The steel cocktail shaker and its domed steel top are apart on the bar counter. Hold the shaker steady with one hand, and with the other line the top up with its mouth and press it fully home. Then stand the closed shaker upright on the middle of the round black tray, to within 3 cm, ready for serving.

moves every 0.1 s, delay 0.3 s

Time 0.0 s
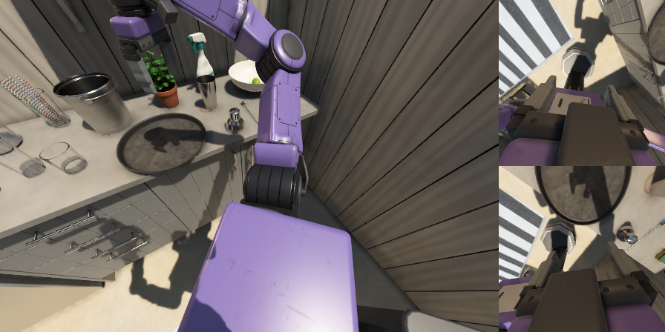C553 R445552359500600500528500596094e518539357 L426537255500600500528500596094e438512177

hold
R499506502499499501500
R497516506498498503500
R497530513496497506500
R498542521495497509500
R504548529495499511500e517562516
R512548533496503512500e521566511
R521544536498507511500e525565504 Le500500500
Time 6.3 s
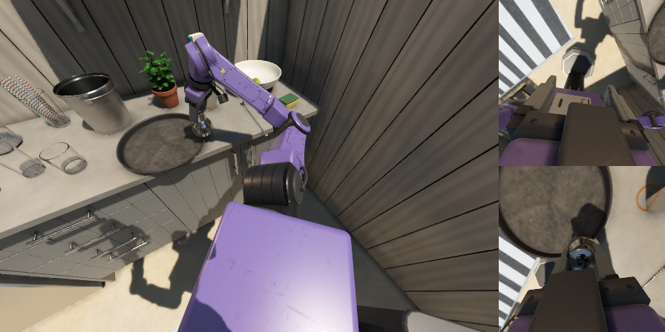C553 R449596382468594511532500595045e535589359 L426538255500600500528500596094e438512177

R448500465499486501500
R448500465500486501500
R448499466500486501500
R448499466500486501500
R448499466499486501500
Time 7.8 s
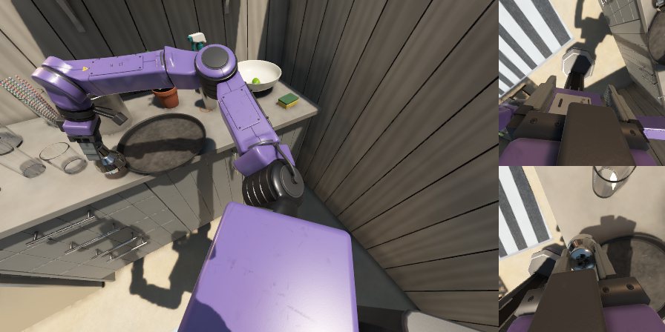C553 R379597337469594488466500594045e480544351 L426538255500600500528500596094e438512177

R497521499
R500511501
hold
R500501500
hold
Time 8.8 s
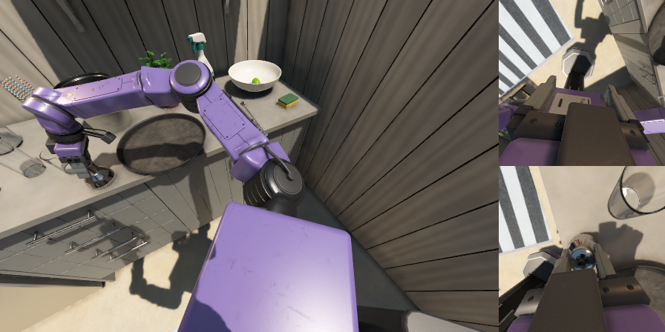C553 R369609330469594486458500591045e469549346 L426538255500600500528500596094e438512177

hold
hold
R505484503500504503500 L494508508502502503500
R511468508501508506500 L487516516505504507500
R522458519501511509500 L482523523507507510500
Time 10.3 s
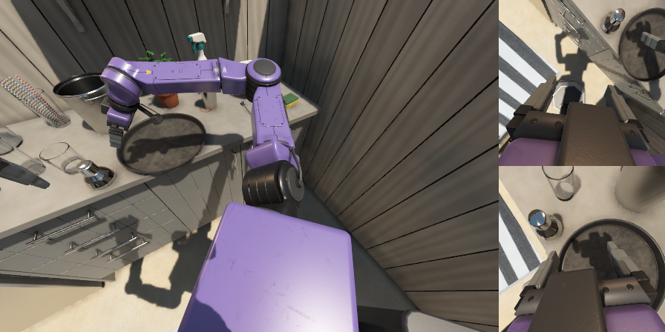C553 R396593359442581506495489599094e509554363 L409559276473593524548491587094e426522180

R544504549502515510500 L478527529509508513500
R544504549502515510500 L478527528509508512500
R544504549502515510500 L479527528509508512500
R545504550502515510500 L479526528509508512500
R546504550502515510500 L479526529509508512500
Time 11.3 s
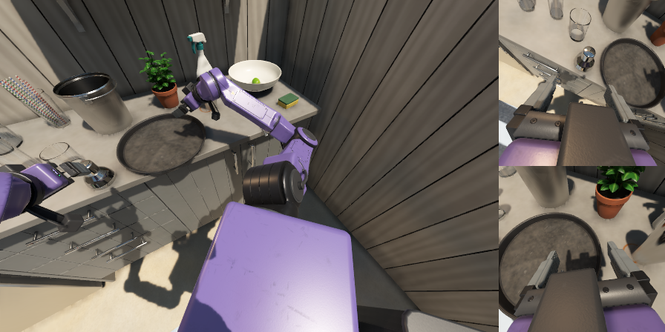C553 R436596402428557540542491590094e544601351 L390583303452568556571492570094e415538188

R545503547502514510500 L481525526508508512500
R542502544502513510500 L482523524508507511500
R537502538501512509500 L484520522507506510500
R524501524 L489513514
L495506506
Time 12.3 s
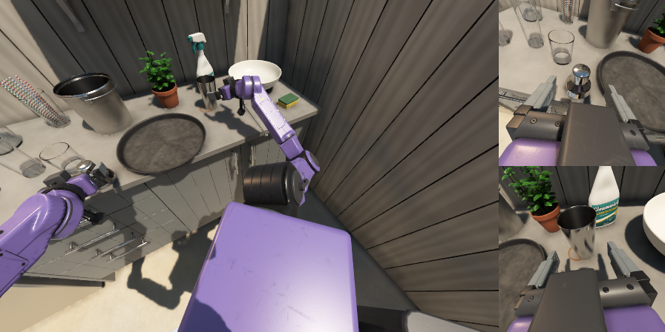C553 R465598432433539563569500573094e547616339 L378599321449543575583500556094e410557198

R491502508e497495507 L493504509500500500484
R481506516 L487509518
R472510525 L482514526
R470512527 L480516527
R475509523 L483514523e509521526
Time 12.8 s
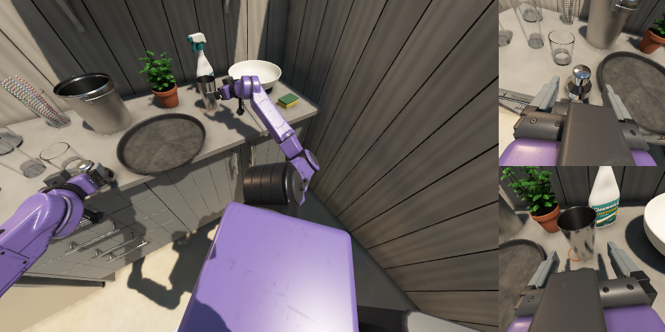C553 R464598433433539563569500573094e547615340 L378599321449542575583500556083e410557199

R481506517 L488510517e509516520
R487503511 L492506512e508511515
R490503509 L493504509e507507512
R494502506 L496503506
R497501503
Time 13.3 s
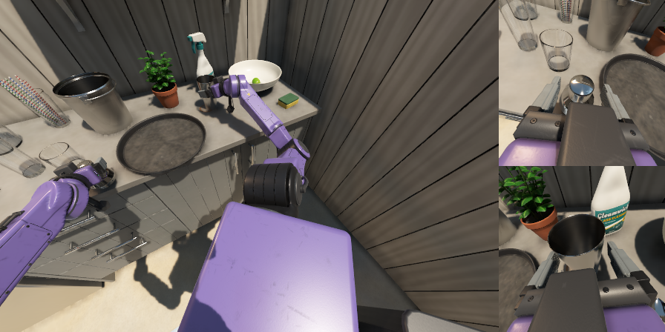C553 R452602443433540563569500573094e539611348 L370606333449543575583500556078e415565210

hold
L500499499
hold
R500500500500501500460 L500500500500500500460
R500500500500500500460 L500500500500500500460
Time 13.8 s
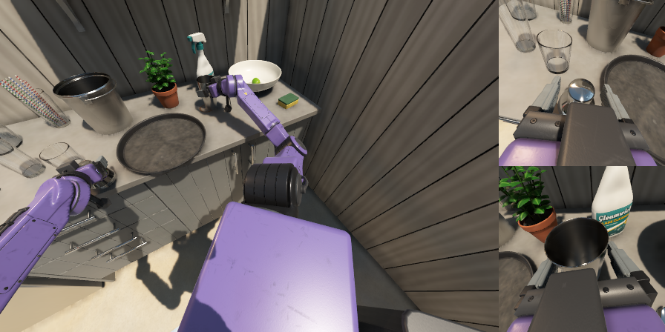C553 R450603446433539563569500573094e537609350 L368607335449543575583500556078e417567214

R500500499500500500460 L500500500500500500460
R500500499500500500490 L500500499500500500460
R500500499500500500490 L500499499500500500490
R500500500500500500490 L500499499500500500490
L500499500500500501490
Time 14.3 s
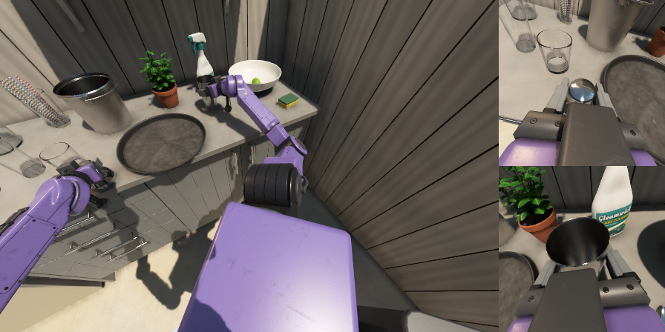C553 R450603446433539563569500573079e537610350 L368607335449543575583500556049e417567214

hold
L500500500
hold
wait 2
R496485495500496500500 L500487500500501500500
R491471488500492500500e505483508 L501474499500502500500
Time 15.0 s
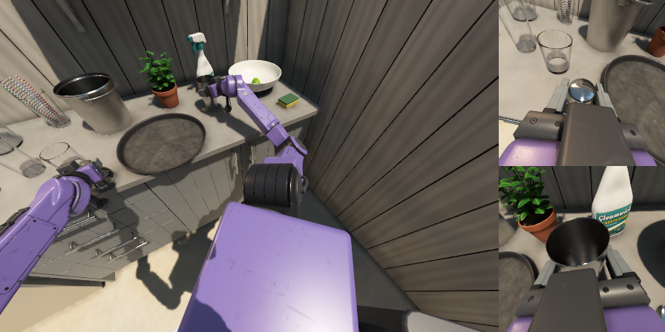C553 R450603446433539563569500572079e537610350 L368607335449542575583500556048e416567214

R480467472501487501500e508480508 L502460498500503500500
R470476457501485500500 L503455495500503500500
R463487448500484500500 L503452494500503500500
R461494446500484500500 L503452494500503500500
R461499445500484501500 L504452494500503500500e500479489
R461500445500484501500 L505451494500503500500
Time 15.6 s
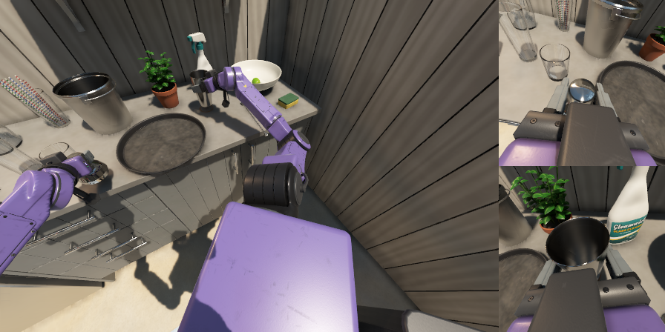C553 R444594437426539554559500581079e539604352 L369595334451542576584500554048e416560211

R461499444500484500500 L505451493501503500500
R461498444500484500500 L504453493501503500500
R462499444500484500500e496484509 L503457493500503500500
R462499444500484501500e496480511 L503463495
R462499444500484500500e494474513 L503476497
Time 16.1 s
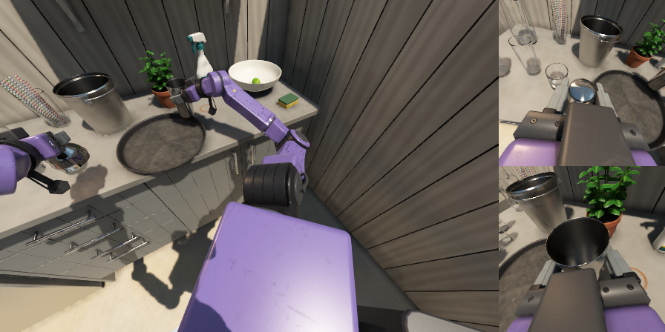C553 R426593413415539534537500593079e538604352 L371573331455543578587500550048e417550207

R462499444500484500500e489472514 L502489498
R462499445500484500500e487465515 L500497499
R462500445500484501500e485459515
R463499444500484501500e479451515
R463499444500484501500
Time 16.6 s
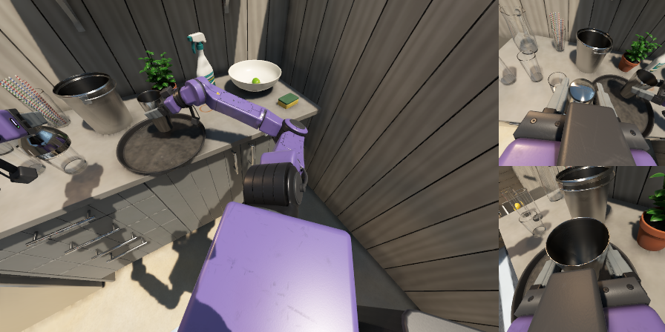C553 R408593388409539512513500599079e535595358 L372559330457543580588500548048e418545205

R464499444500484500500
R464498445500484500500
R464498446500484500500
R463499446500484500500
R463501445500484501500 L499499502
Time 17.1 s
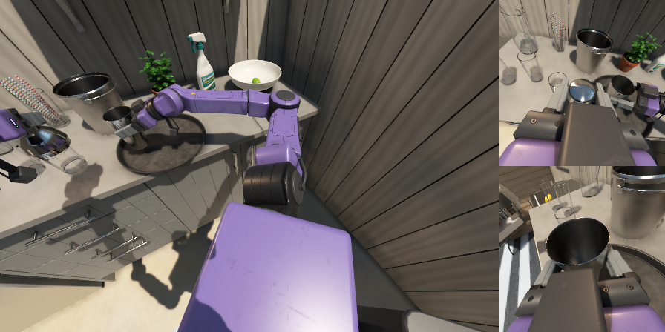C553 R391593363409539489488500599079e525572364 L372559329457543580588500548048e418545205

R465504447500485501500 L498501504
R471514456500489501500 L496511508
R479522468500493501500 L495521510
R488524483 L494525512
R495520494 L495522511
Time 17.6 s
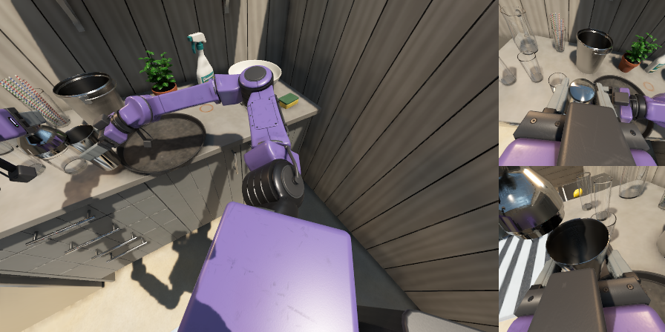C553 R376593341414540469466501594079e504558363 L372559330457543580588500548048e418545206

R500511500 L497513507
R501504500
hold
hold
hold
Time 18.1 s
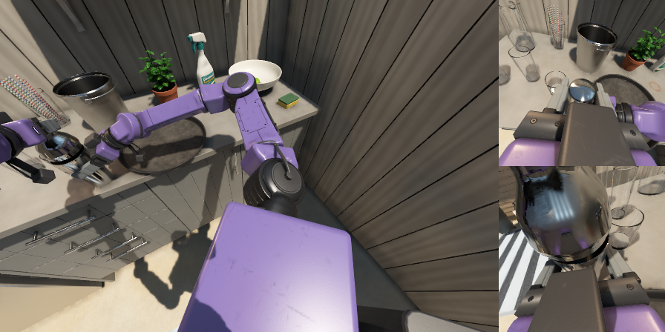C553 R368602330416539461458500591079e495562362 L369569335457543580588500547048e419551211

R500501500 L500500500
hold
L500500500
L499501500
L498503500
L499505500
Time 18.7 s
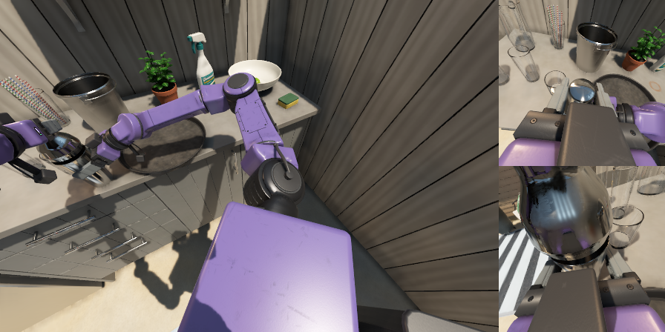C553 R368603330416539461458500591079e495563363 L369569335457543580588500548048e419551212

L499507499
L500507499
L499507499
L500506500
L500506500
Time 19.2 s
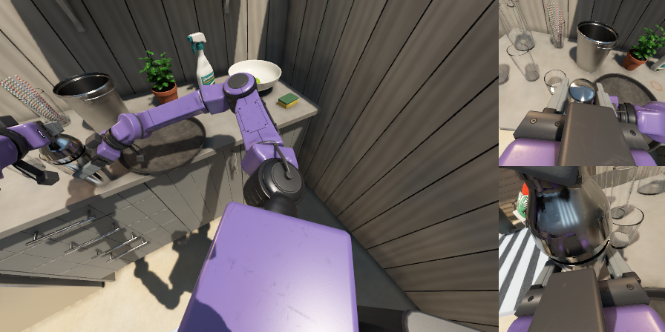C553 R368603330416539461458500591079e495563363 L369571335457543580588500548048e418552212

L500506500
L499507500
hold
hold
hold
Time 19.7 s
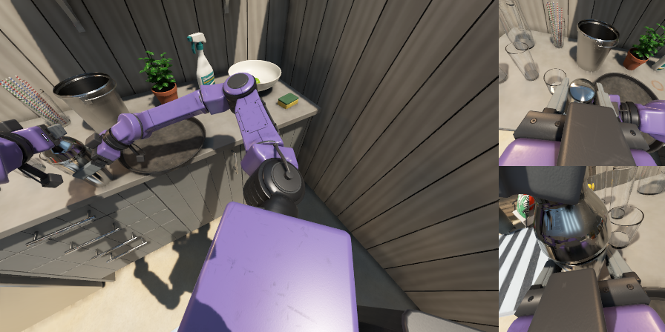C553 R368603330416539462458500591079e495563363 L368573335457542580588500548048e418553211

L499507500
L499509500
L499511500
L499511500
L499510500
hold
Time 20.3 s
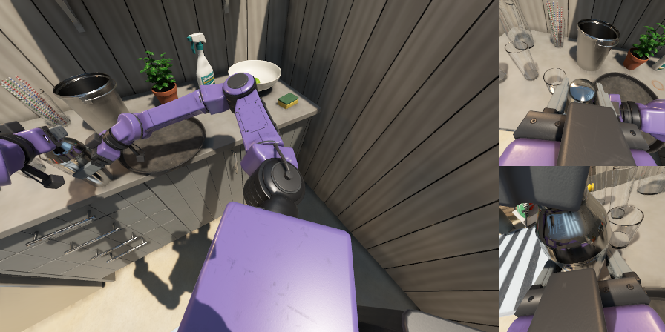C553 R368603330416539462459500591079e495563363 L368574335457542580588500548048e417553211

hold
hold
L499506501
L499503501
L499502501499501500500
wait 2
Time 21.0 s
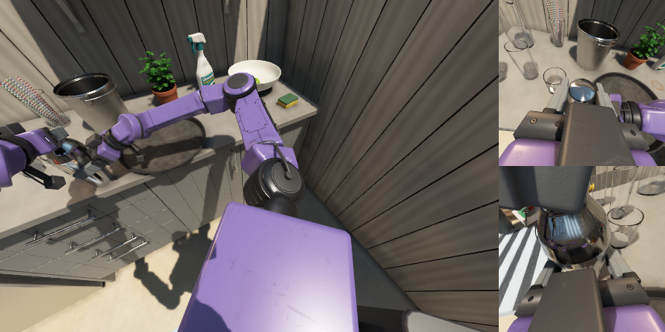C553 R368603330416539462458499591079e495563363 L368574335457541580588500548048e417553211

hold
L500502500499500500532
hold
hold
hold
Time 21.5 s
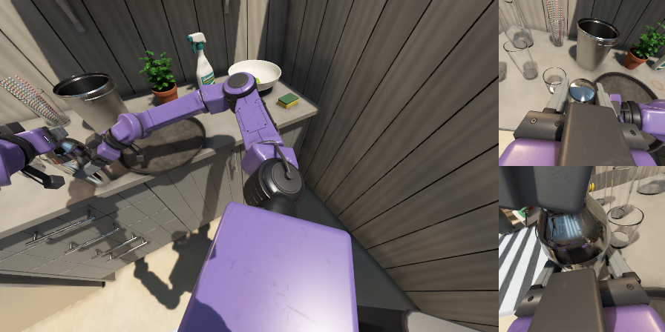C553 R368603330416539462459500591079e495562363 L368574335457542580588499547048e417553211

hold
hold
L506494488
L511488476
L513482461
R500498500 L510483453
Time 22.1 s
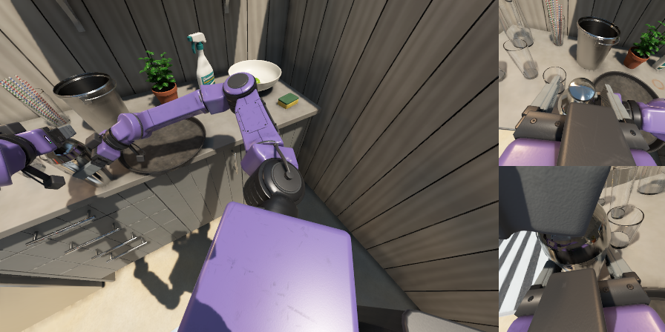C553 R368603330416539461458500591079e495563363 L369574335457543580588500547080e418553211

R501485502500502500500 L502485448500500500500
R504470507500503500500 L494489447
R515462519500504500500 L490492451e493497452
R528469532500504500500 L490494458
R537482543500505500500 L494497473
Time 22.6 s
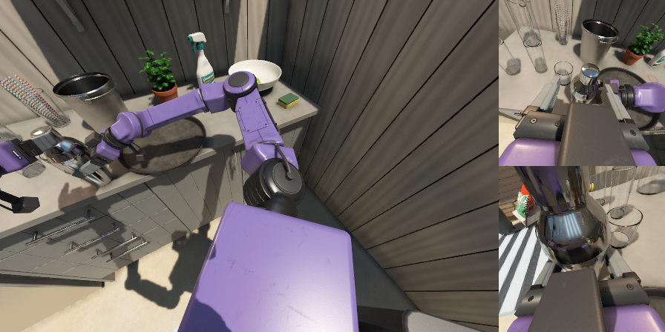C553 R369600330416539462459501591079e496562362 L372568316457542580588500548080e413544192

R540492549500505500500
R541498550500505500500
R541500550500504500500
R541500549500505500500
R541500549500505500500
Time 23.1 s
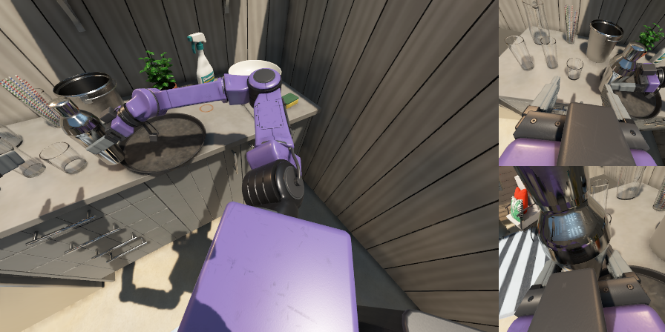C553 R382590347414539469466500594079e511560364 L369566303457542580588500547080e411543177

R541503549500505500500
R539507548500505500500e527531491
R532518538
R523527527
R513528514
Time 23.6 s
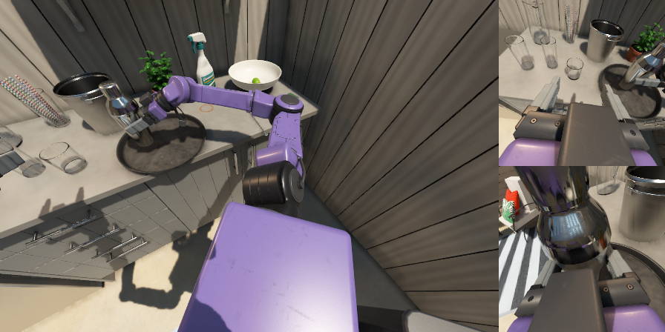C553 R399590367412539475472500596079e529578363 L369566303457542580588500547080e411543177

R505522506
R501512501
R500505500
hold
hold
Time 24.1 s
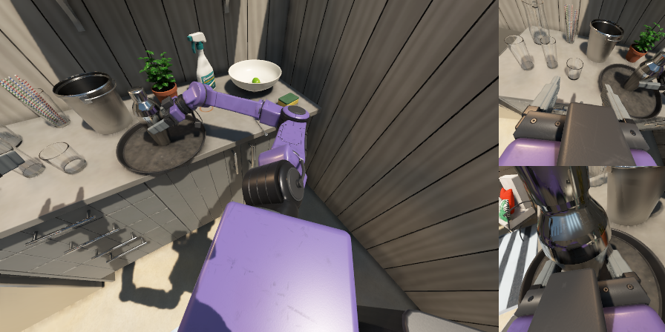C553 R409601378411539477475500597079e536585360 L369566303457542580588500547080e411543177

R500501499500500500500
hold
hold
R500501499500500500516
hold
R500501500
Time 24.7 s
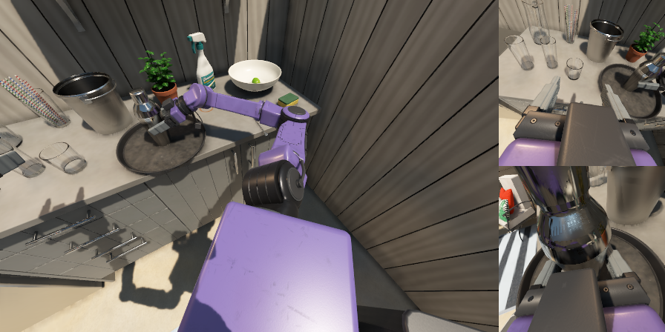C553 R408602378411539477475500597079e536586360 L369566303457542580588500547080e411543177

hold
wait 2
R512496503
R526492506
R539489510
R546487512
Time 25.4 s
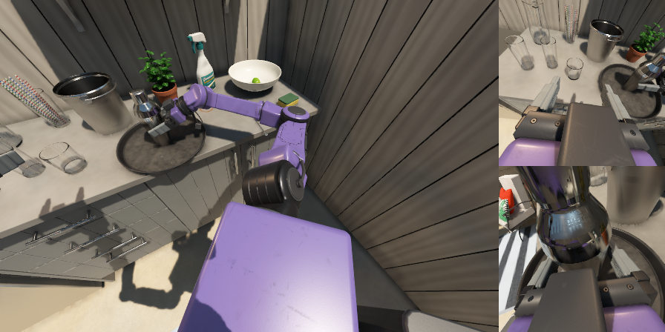C553 R409602378411539477475500597094e536586360 L369566303457542580588500547080e411543177

R548484513
R547482512
R542481510
R535483509
R522489506
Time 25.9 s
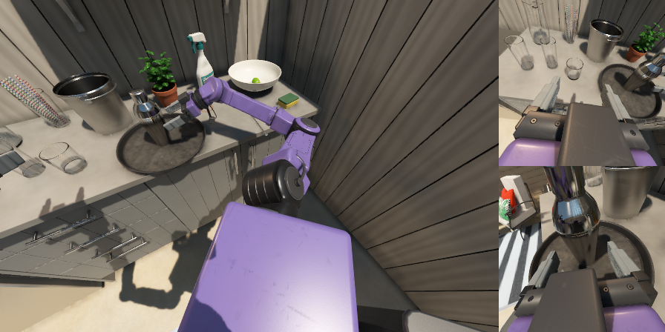C553 R425597382411539478476500597094e545594354 L369565303457542580588500547080e411543177

R510495503
hold
hold
hold
hold
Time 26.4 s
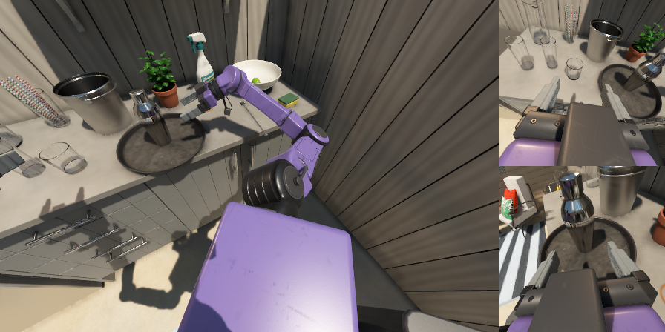C553 R438591386411539477475500597094e550596349 L369565303457542580588500547080e411543177

hold
hold
hold
hold
hold
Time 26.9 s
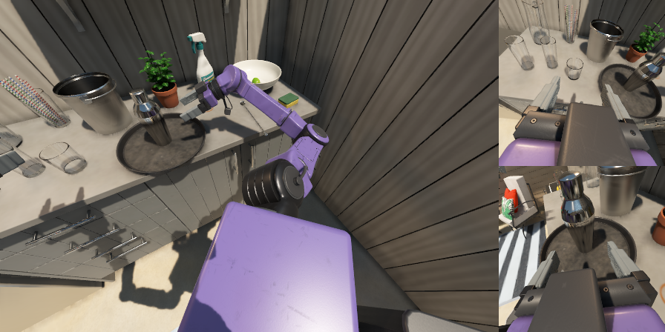C553 R438591386411539477475500597094e550596349 L369566303457542580588500547080e411543177

hold
hold
hold
hold
hold
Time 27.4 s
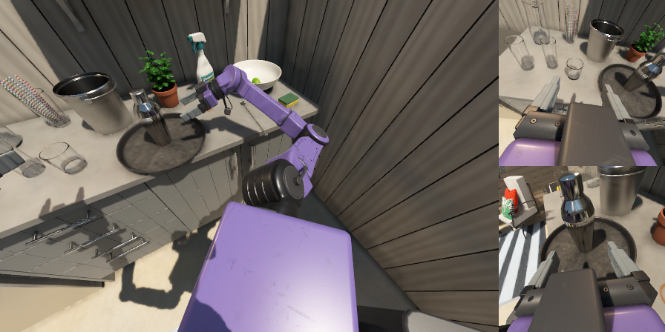C553 R438591386411539477475500597094e550596349 L369566303457542580588500547080e411543177

done
